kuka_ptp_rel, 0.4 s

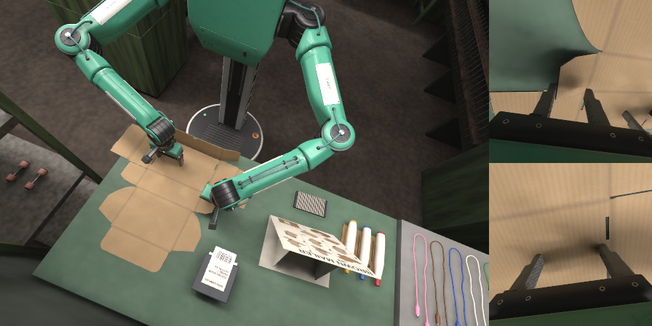R joints 73 24 -98 95 -108 76 -107, 549 -60 15, 1 0 -100, 1 -100 0, 90. L joints 75 35 -92 78 94 -72 39, 648 175 47, -10 -23 -97, -1 -97 23, 45. Torso joints 650. Base. Camera 866 256 864, -46 -3 -89, -35 92 15

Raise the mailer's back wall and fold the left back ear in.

R: GRIP(90.0)
L: PTP_REL {A1 2.29, A2 -11.20, A3 -0.71, A4 -14.48, A5 6.72, A6 -16.21, A7 -2.41}
L: GRIP(44.8)
